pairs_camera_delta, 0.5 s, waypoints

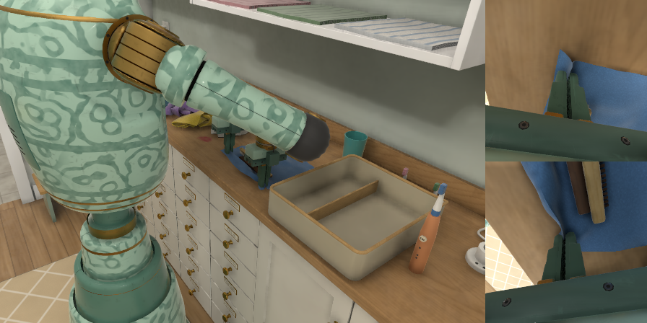R 59 60 1085, -6 88 47, 88 -18 44, 2. L -46 -40 1254, -6 88 47, 88 -17 44, 2. Base. Camera 600, 3 -87 -49

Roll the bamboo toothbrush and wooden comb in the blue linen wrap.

R: position x=+9 y=-14 z=-1 rotation rx=-4.9 ry=-4.6 rz=+7.7 grip=+1 | L: position x=+10 y=-12 z=-1 rotation rx=-5.2 ry=-5.0 rz=+7.6 grip=+1 | base forward=+0 left=+0 turn_left=+0.0
